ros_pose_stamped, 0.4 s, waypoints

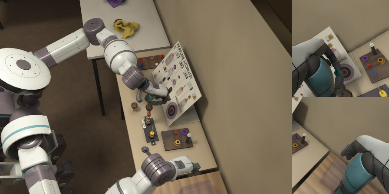R 619 -598 296, 0 0 -100, 100 0 0, 119, tips 21 -14 152, 30 130 154, 6 130 155. L 725 -203 224, 3 0 -100, -99 16 -3, 2, tips 23 -40 133, 28 -71 135, 9 -55 79. Camera 306 -910 1409, 26 53 -81, 91 -41 3
right_pose: {position: {x: 0.6190, y: -0.5979, z: 0.2957}, orientation: {x: -0.707, y: -0.707, z: 0.000, w: 0.000}}
right_gripper: {position: 0.1190}
right_thumb: {thumb_x: 0.0213, thumb_y: -0.0136, thumb_z: 0.1519}
right_index: {index_x: 0.0299, index_y: 0.1296, index_z: 0.1536}
right_middle: {middle_x: 0.0057, middle_y: 0.1303, middle_z: 0.1545}
left_pose: {position: {x: 0.7249, y: -0.2034, z: 0.2243}, orientation: {x: -0.647, y: 0.762, z: -0.008, w: 0.013}}
left_gripper: {position: 0.0023}
left_thumb: {thumb_x: 0.0234, thumb_y: -0.0405, thumb_z: 0.1326}
left_index: {index_x: 0.0278, index_y: -0.0714, index_z: 0.1347}
left_middle: {middle_x: 0.0090, middle_y: -0.0550, middle_z: 0.0788}

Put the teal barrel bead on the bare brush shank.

right_pose: {position: {x: 0.6194, y: -0.5978, z: 0.2961}, orientation: {x: -0.707, y: -0.707, z: 0.000, w: 0.000}}
right_thumb: {thumb_x: 0.0212, thumb_y: -0.0135, thumb_z: 0.1519}
left_pose: {position: {x: 0.6760, y: -0.2590, z: 0.1648}, orientation: {x: -0.646, y: 0.763, z: -0.010, w: 0.012}}
left_gripper: {position: 0.0000}
left_thumb: {thumb_x: 0.0252, thumb_y: -0.0493, thumb_z: 0.1291}
left_index: {index_x: 0.0290, index_y: -0.0631, index_z: 0.1307}
left_middle: {middle_x: 0.0090, middle_y: -0.0550, middle_z: 0.0787}
